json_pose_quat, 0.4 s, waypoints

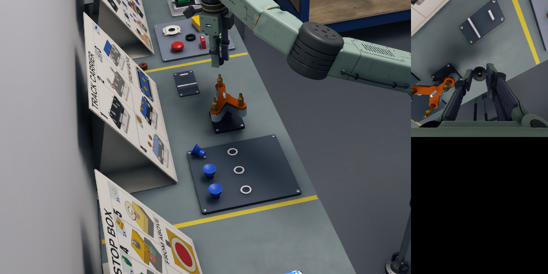R 695 -324 107, 0 0 -100, -57 -82 0, 28. Camera 929 915 923, -11 -75 -66, -97 21 -8
{"arm": {"position": [0.695, -0.324, 0.107], "rotation": [0.001, 0.954, -0.300, 0.002], "gripper": 0.028}}

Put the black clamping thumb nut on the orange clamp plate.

{"arm": {"position": [0.704, -0.255, 0.145], "rotation": [0.001, 0.987, -0.158, 0.002], "gripper": 0.001}}
